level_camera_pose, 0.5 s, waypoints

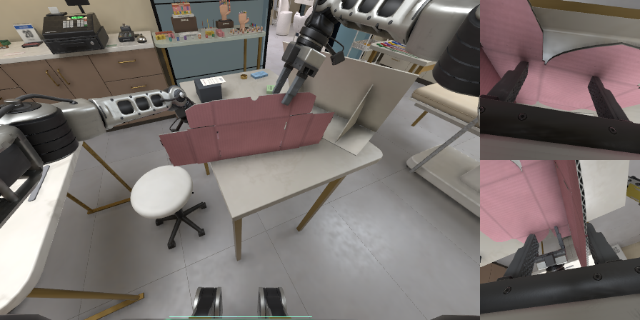R 119 232 453, -38 91 -17, 20 -10 -97, 64. L -82 416 479, 54 83 13, -24 0 97, 85. Base. Head 0 49. Camera 434, 0 75 66, 100 0 0
R530558363462591483520490403064 L480604370554583513476500597085 B500500500 E500500

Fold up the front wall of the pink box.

R530558364462591483520490403064 L480606370553584513477499597085
